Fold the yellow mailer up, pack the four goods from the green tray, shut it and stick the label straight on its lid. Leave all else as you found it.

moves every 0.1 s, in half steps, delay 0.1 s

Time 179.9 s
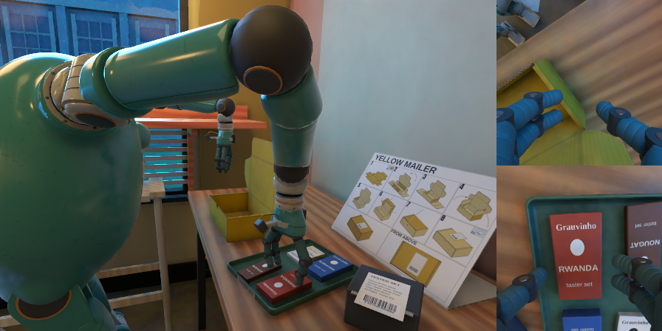C511 R517586392500600500445500584067t500457646i512541646m488541646e501481335 L474553519502600500526500596034t500526645i512475646m488475646e403488543

R500528500
R500526500e507508511
R500522500e507506513
R500512502
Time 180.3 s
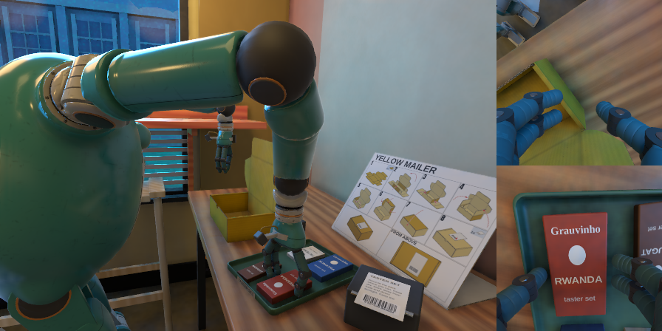C511 R518592392500600500446500584067t500457646i512541646m488541646e503484337 L474553519502600500526500596034t500526645i512475646m488475646e403488544

hold
R500502498
hold
hold
hold
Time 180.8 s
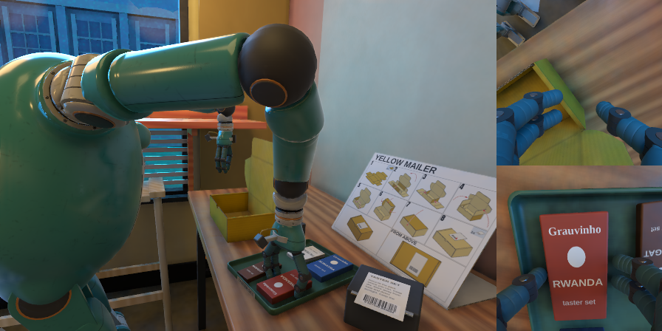C511 R517593392500600500445500584067t500457646i512542646m488541646e503485338 L474553519502600500526500596034t500526645i512475646m488475646e403488543

Rt500505500i500495500m500495500
hold
Rt500505500m500495500
Rt500505499i500495500m500495500
Rt500505499i500495500m500495500
